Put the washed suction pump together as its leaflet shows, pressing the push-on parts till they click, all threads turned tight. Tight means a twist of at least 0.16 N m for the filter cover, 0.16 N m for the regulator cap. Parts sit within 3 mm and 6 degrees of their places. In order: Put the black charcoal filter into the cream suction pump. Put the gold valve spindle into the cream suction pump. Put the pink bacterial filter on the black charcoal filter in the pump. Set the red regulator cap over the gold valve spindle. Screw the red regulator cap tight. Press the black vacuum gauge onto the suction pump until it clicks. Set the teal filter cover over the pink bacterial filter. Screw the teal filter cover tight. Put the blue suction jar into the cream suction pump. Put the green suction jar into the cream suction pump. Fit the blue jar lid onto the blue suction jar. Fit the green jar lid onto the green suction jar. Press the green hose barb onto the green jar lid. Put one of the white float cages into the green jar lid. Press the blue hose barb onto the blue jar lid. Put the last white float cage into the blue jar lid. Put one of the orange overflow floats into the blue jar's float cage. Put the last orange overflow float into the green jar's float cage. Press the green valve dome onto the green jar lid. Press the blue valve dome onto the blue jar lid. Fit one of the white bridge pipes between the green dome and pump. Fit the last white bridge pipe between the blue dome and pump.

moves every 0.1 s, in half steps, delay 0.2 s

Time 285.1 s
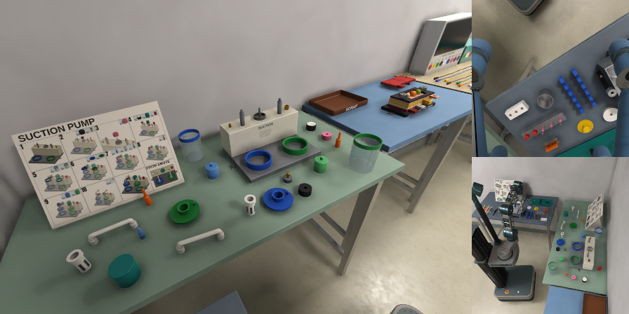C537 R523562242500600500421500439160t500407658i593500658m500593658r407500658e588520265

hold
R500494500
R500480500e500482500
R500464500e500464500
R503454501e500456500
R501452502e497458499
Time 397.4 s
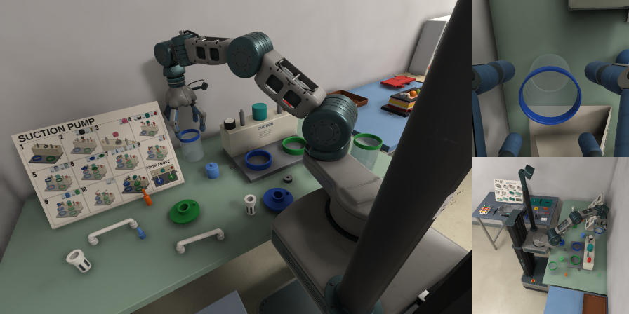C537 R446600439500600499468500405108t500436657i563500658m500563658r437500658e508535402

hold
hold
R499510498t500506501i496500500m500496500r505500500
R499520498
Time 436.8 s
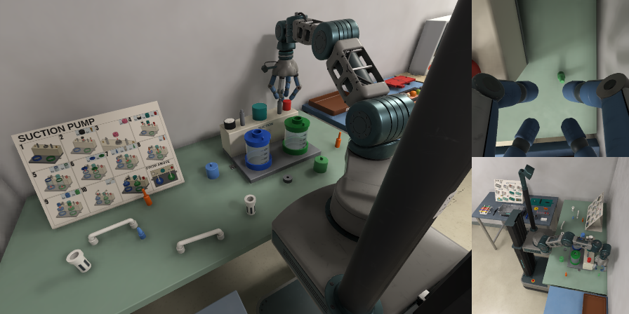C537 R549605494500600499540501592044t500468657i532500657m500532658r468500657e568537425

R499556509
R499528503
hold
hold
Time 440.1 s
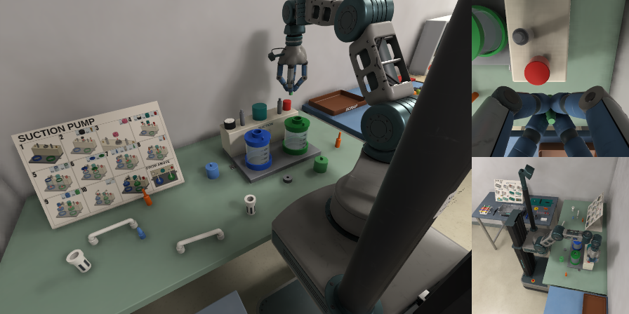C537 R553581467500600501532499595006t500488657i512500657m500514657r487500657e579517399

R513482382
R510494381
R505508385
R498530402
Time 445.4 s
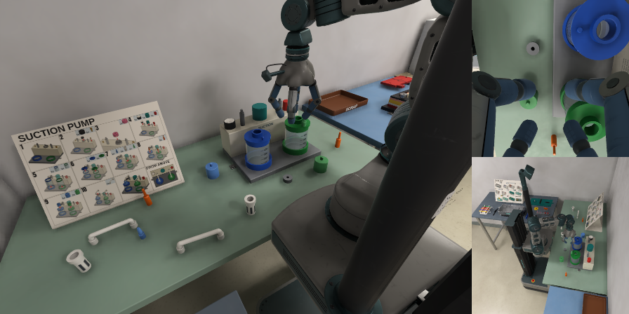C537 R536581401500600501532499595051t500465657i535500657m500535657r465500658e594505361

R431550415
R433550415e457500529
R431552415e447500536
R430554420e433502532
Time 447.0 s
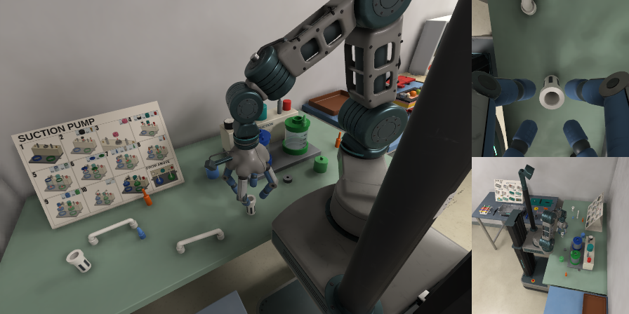C537 R502614359500600500532500595049t500466657i534500657m500534657r465500658e560508369

R499530503t500504500i495500500m500495500r505500500
R500518500t500504500i495500500m500495500r505500500
Rt500504500i495500500m500495500r505500500
Rt500504500i495500500m500495500r505500500
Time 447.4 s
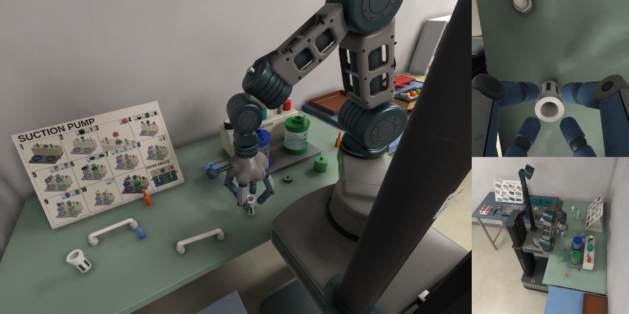C537 R501620360500600500532500595037t500471657i528500657m500528657r472500658e557509369

Rt500504500i495500500m500495500r505500500
Rt500504500i495500500m500495500r505500500
Rt500501500i498500499m500498499r502500499
Rt500504498i491500496m500492496r509500496
R500498500t500509495i484500492m500485492r516500492
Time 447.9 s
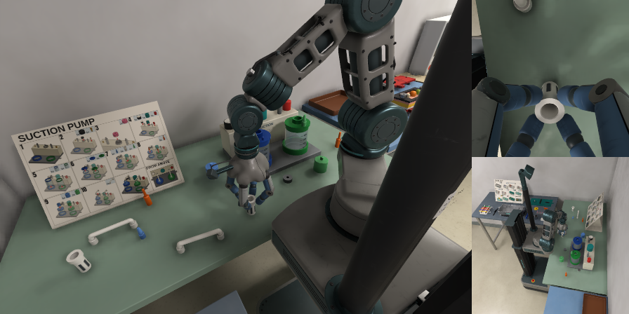C537 R501620360500600500532500595029t500475658i524500658m500524658r476500658e557509369

R501476502t500512494i481500490m500482491r519500490
R504452507t500511495
R521430531t500510496i482500491r518500491
R537418557
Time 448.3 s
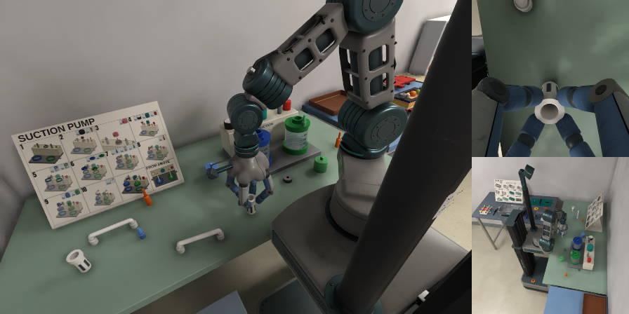C537 R502617360500600500532500595026t500476656i523500657m500522657r477500657e560508369

R552420576
R558428588
R562432594
R564434595
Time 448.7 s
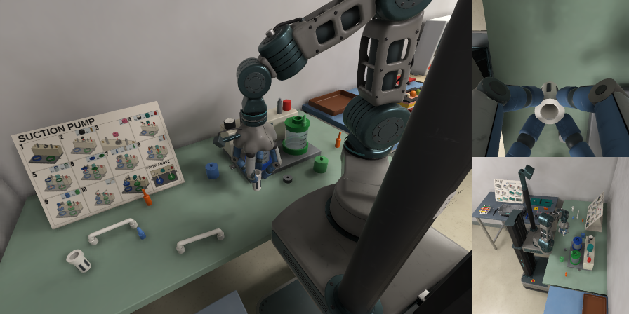C537 R510600373499600500532501595026t500476656i522500657m500522657r477500657e579505371

R564436595
R562438595
R563438597
R564440599
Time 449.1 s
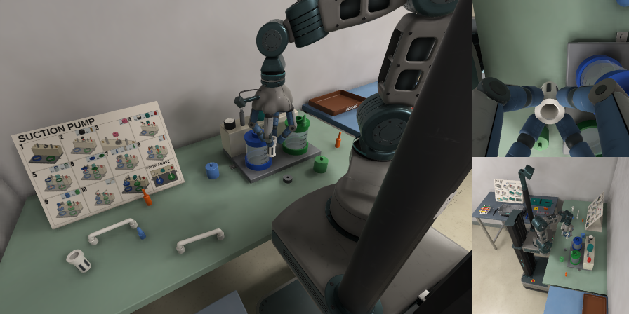C537 R524585394499600499532501595026t500476656i522500657m500522657r477500657e591505367

R566448601
R567460602
R567488602
R560516594
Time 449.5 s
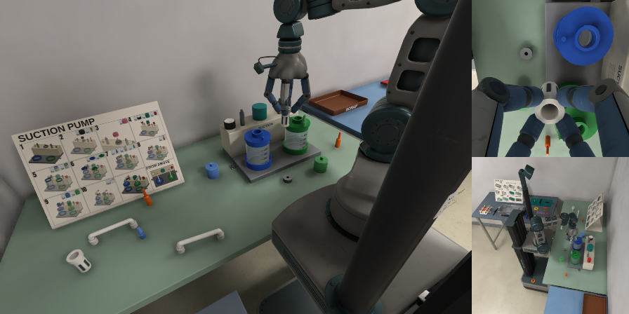C537 R538573415499600499532501595026t500476656i522500657m500522657r477500657e590505366

R540536567
R522540537
R509526514
R501510504
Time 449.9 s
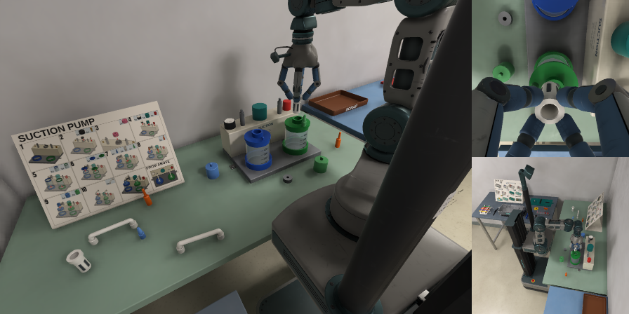C537 R549577432499600499532501595026t500476656i522500657m500522657r477500657e588506372

hold
hold
R500510500
R503520501
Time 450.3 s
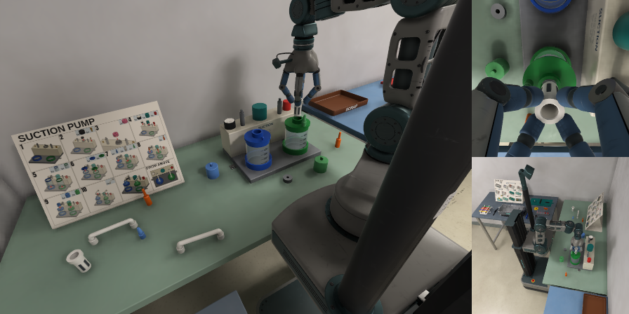C537 R550579433500600500532500595026t500476656i522500657m500522657r477500657e588506372

R503528501
R500534500
R499540498
R500542500
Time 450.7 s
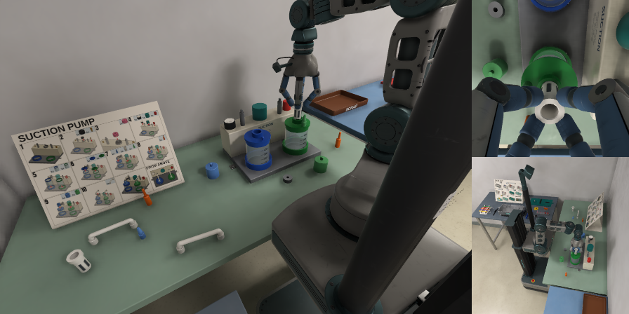C537 R550584433500600500532500595026t500476656i522500657m500522657r477500657e587506373

R500540500
R500534500
R500520500
hold
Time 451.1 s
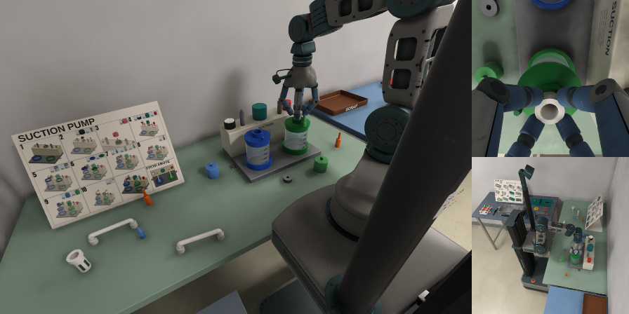C537 R550593433500600500532500595026t500476656i522500657m500522657r477500657e586506374

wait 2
R500502500t500505498i491500496m500491496r509500496
Rt500501500i501500500m500501500r501500500
Rt500498500i502500500m500502500r498500500
R500498500t500496500i504500500m500504500r496500500
R498478501
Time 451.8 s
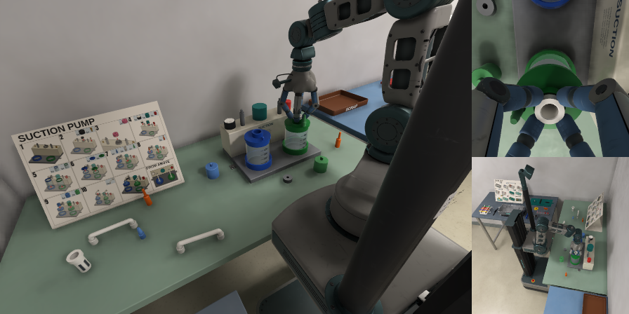C537 R550594433500600500532500595029t500475657i525500657m500524657r476500657e586506375

R494458496
R475448481i503500500m500503500r498500500
R450450463t500499500r498500500
R424466447
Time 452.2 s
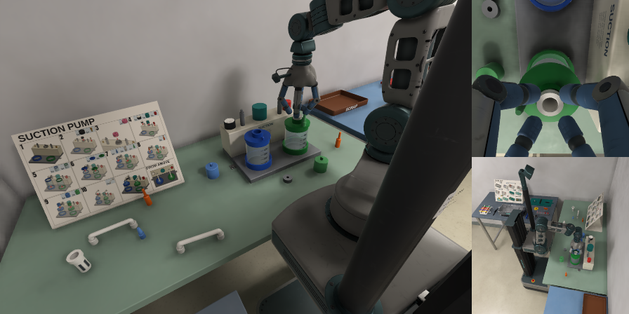C537 R547585430500600500532500595036t500472657i528500657m500528657r472500657e587506372

R407484433
R400500429
R399510428
R401516429m500501500
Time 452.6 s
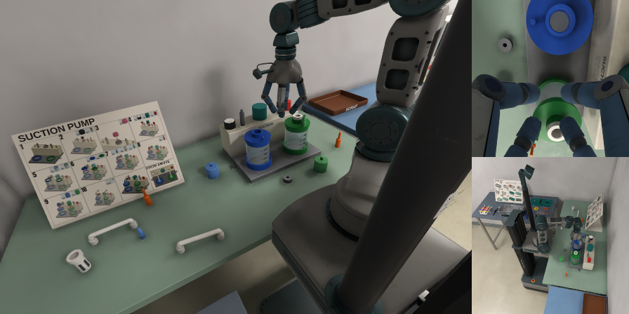C537 R529582418500600500532500595038t500471657i529500657m500529657r471500657e583505371

R401520429
R401524429
R402528431t500499501
R403532433
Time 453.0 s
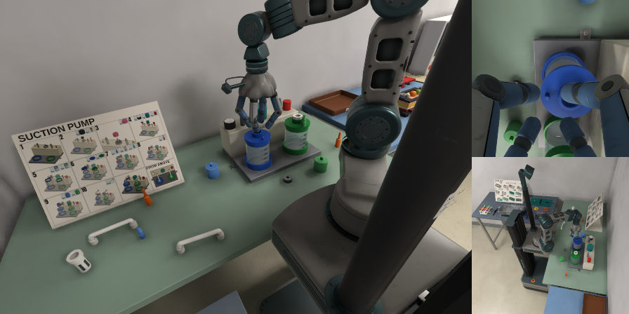C537 R508587402501600500532500595039t500471657i529500657m500530657r471500657e572506375

R403534433
R403536433
R403534433
R403534433
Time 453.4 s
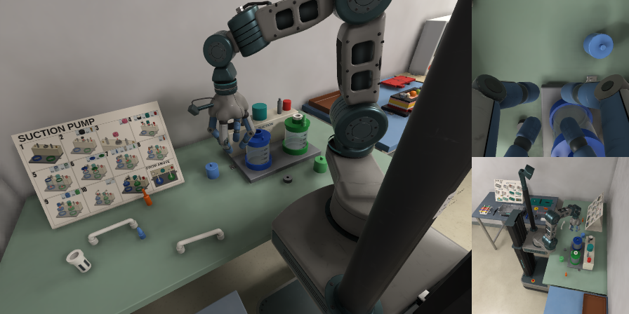C537 R483595385501600500532500595040t500470658i529500657m500530657r471500657e554507377

R403534433
R403532435
R403532433
R403534433
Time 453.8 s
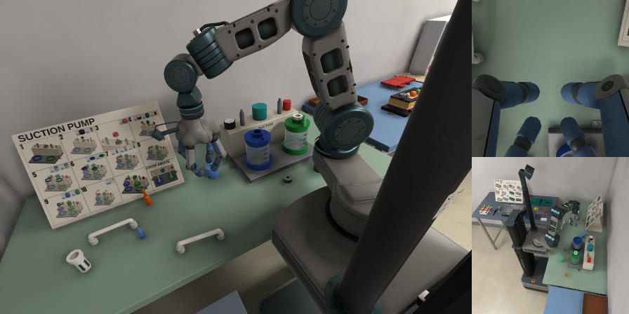C537 R465601372501600500532500595040t500470658i529500657m500530657r471500657e532511374

R403534433e414564473
R403534435e415574471
R410536435
R406536436
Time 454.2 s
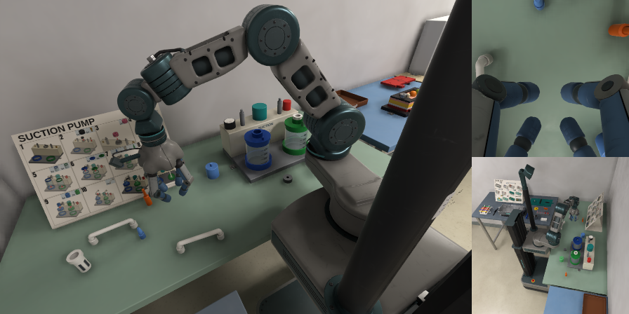C537 R444609357501600500532500595040t500470658i529500657m500530657r471500657e511523367

R413534440
R436526458
R458522474
R480512490
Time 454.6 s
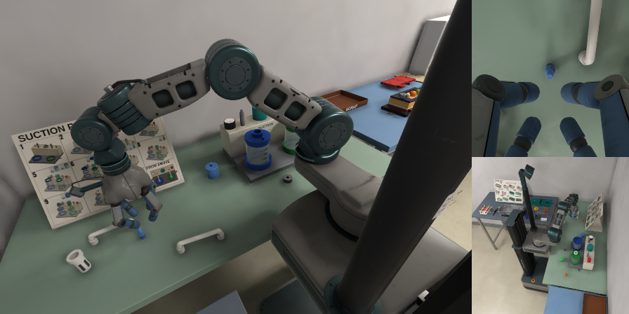C537 R426616344501600500532500595040t500470658i529500657m500530657r471500657e494533359

R495502497
hold
hold
R499512504500496500500t500506500i495500500m500496500r505500500
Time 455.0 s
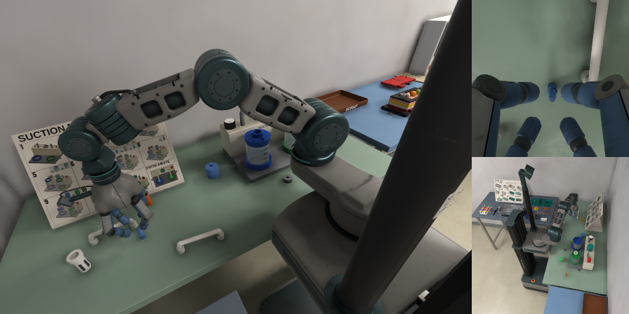C537 R423618343500600500532500595040t500470658i529500657m500530657r471500657e491534358

R500524506500492500500
R500534506500492500500t500506499i495500500m500496500
R501538502t500506499i495500500m500496500r505500500
R500536500500498500500t500505500i495500500m500496500r505500500
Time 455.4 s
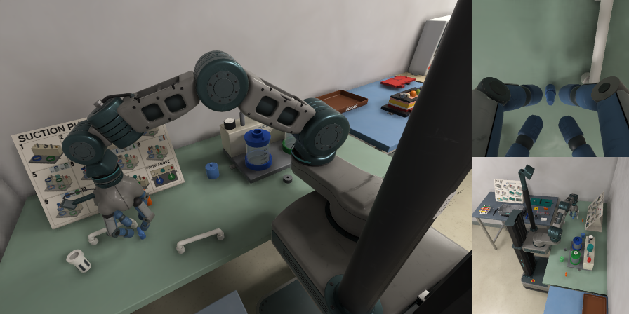C537 R423623344500600500528500596030t500477657i524500657m500526657r476500657e491536358

R500530500t500504500i495500500m500496500r505500500
R501518502t500504500i495500500m500496500r505500500
Rt500505500i495500500m500496500r505500500
Ri495500500m500496500r505500500
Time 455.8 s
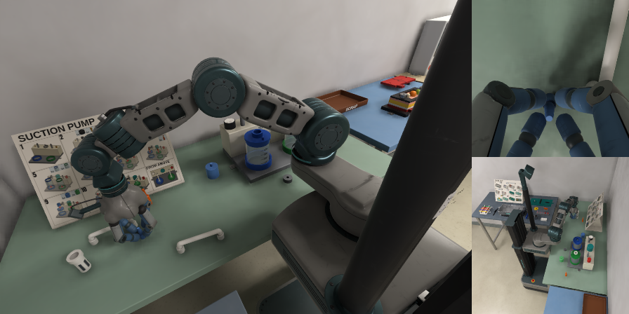C537 R423629344500600500527500596019t500483657i518500657m500521657r482500657e489538358

Rt500505500i495500500m500496500r505500500
Rt500505500i495500500m500496500r505500500
Rt500505500i497500500m500496500r503500500
Rt500499500i500500499m500496501r500500499
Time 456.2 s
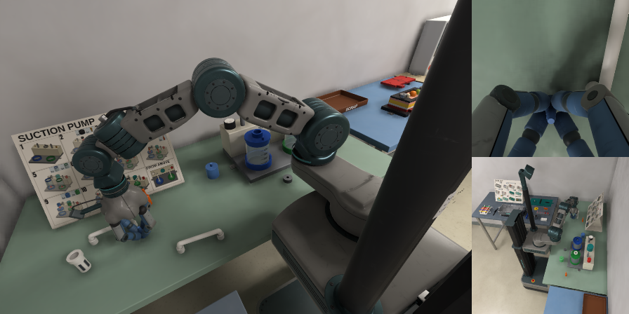C537 R423629344500600500527500596010t500487658i514500658m500517657r486500658e489538358

R502498499t500503498i494500497m500497498r506500497
R502484499t500508495i487500493m500490494r513500493
R505468503t500513493i481500490m500485490r519500490
R521460514t500513493i481500489m500483490r519500489e530482514
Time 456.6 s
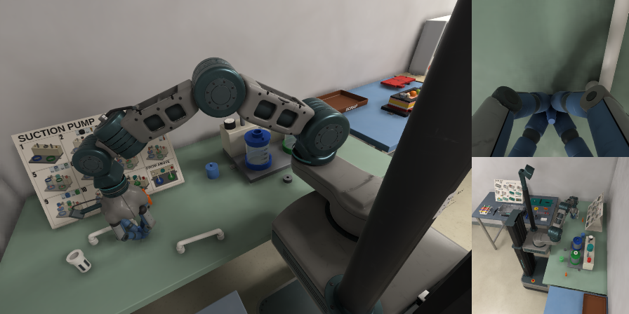C537 R423627344500600500527500596008t500488657i513500658m500515657r487500657e490538358

R543458530m500484491
R570450549
R586444558500502500500r518500490
R594442564
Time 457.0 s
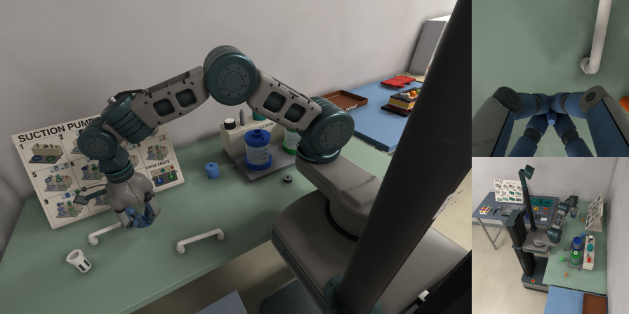C537 R432618350500600500527500596006t500489657i513500657m500515656r487500657e500531363

R599444565
R599444567
R599444567499502498500
R599444567
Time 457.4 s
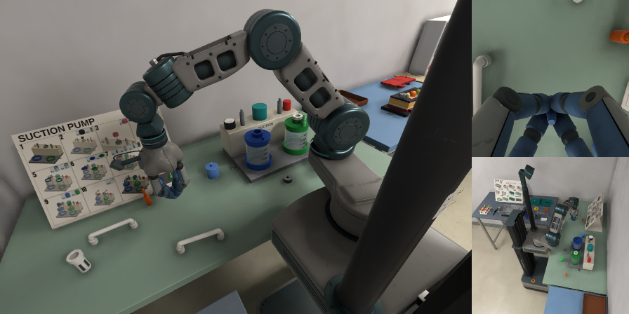C537 R453605364499600500528500596006t500489657i513500657m500515656r487500657e522518371

R599446567
R597446565501502497500
R597446567
R599446567499502496500
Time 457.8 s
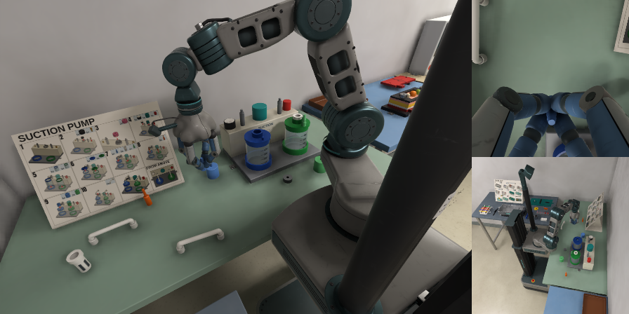C537 R474593378499600500529500596006t500489657i513500657m500515656r487500657e545510375

R599448567
R600454569499502498500
R600466571
R600494569501502497500
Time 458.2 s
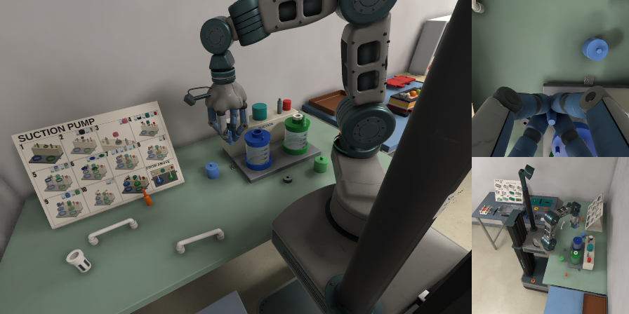C537 R496582393499600500531501595006t500489657i513500657m500515656r487500657e566506376

R591524561
R562540541
R530540522
R509524510
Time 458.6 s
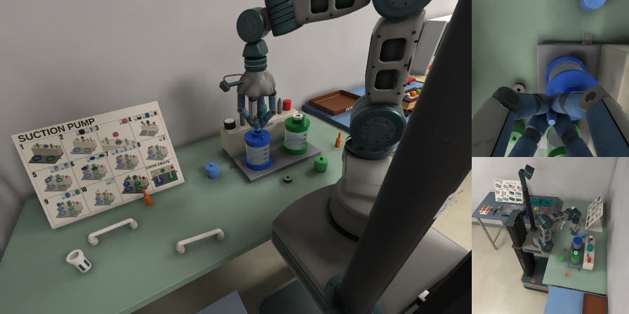C537 R514585405500600500531500595006t500489657i513500657m500515656r487500657e578506373

R503508503
hold
hold
R497506497
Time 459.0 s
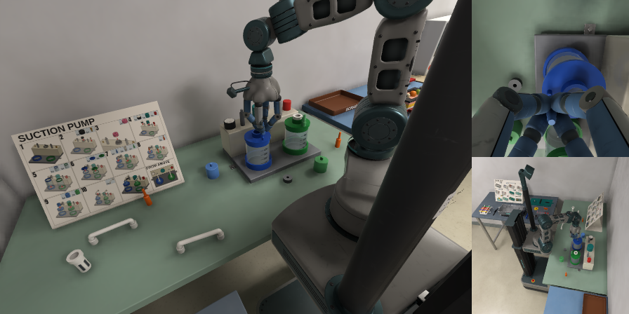C537 R516589407500600500531500595006t500489657i513500657m500515656r487500657e578506373

R496512495
R498518494
R499522498
R500526500
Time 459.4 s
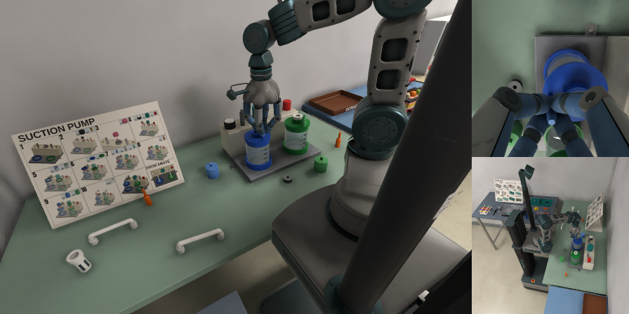C537 R516591406500600500531500595006t500489657i513500657m500515656r487500657e577506374

R500528500
R500528500
R500534500
R500534500
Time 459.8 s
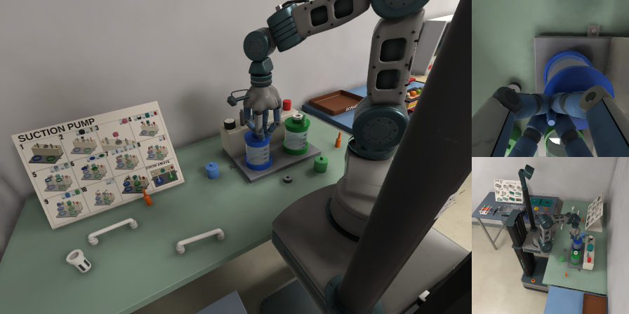C537 R516595406500600501531499595006t500489657i512500657m500514656r487500657e576506374

R500532500
R501520502497500499500
R501506502
R500496500
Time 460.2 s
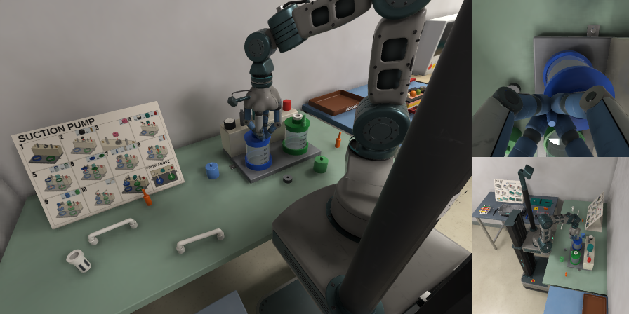C537 R516595406499600501532500595006t500490656i512500656m500515656r488500657e576506374

R500486500
R500486500
hold
hold
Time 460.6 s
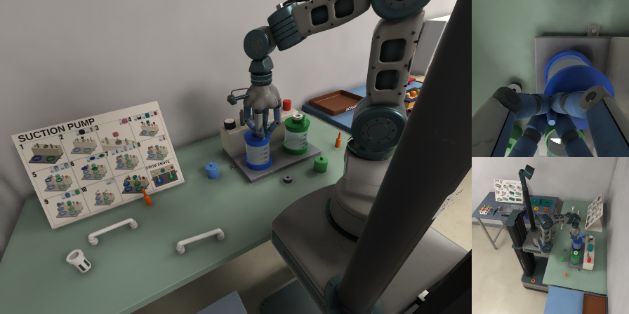C537 R516593406500600500532500595006t500489657i513500657m500515656r487500657e577506374

hold
hold
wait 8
R500506500t500506497i490500495m500492496r510500495
R500514500t500501500i501500500m500499500r501500500
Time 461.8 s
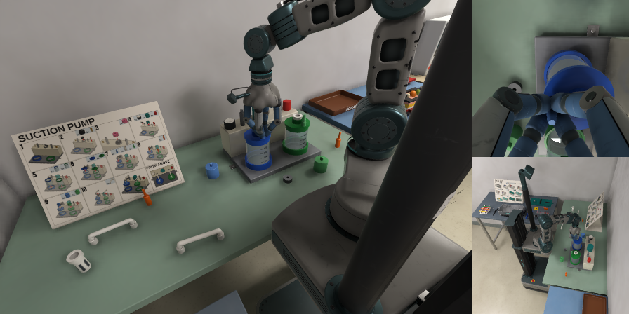C537 R516593406500600500532500595006t500489657i513500657m500515656r487500657e577506374

Rt500498500i502500500m500502500r498500500
R500498500t500496500i504500500m500504500r496500500
R500480500t500488500i510500500m500511500r489500500
R497460499t500477500i521500500m500522500r479500499
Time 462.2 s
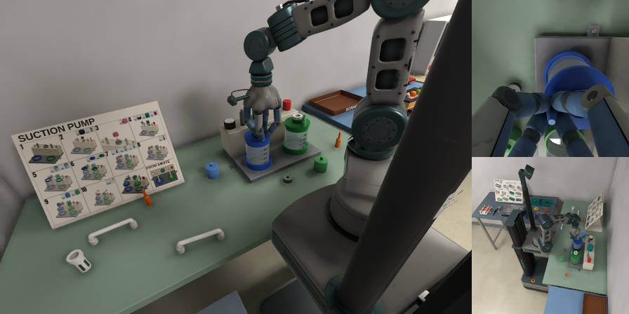C537 R515594406500600500532500595014t500485657i516500657m500518657r484500658e576506374

R489444493t500481500i517500500m500516500r482500500
R476440485i511500500m500508500r489500500
R446454463t500497500
R416474443
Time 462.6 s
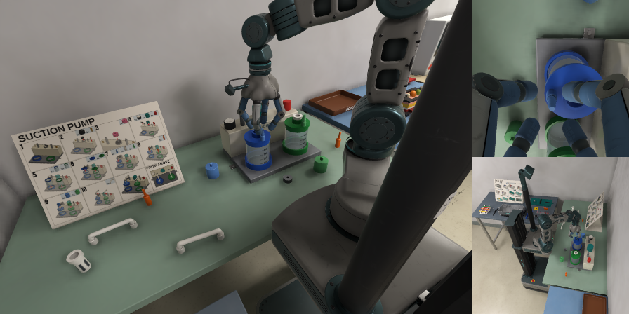C537 R513583404499600500532500595051t500465657i534500657m500535657r466500658e577506373

R398498432
R395512429
R395520429501500502500
R396526431
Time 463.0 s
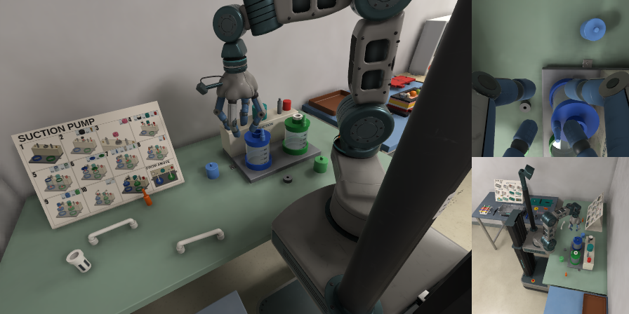C537 R493581390500600500532500595051t500465657i535500658m500535657r465500658e563506376

R396530431499500503500
R396532431
R398532430
R396532431499500504500
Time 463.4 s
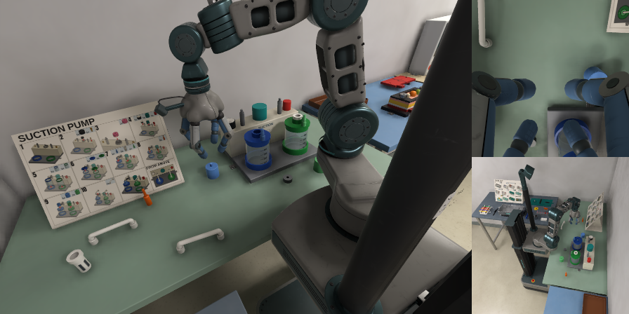C537 R470587375500600500532500595051t500465657i535500658m500535657r465500658e541509375

R396532433e404550476
R398532432e405558472
R400532431
R396532433
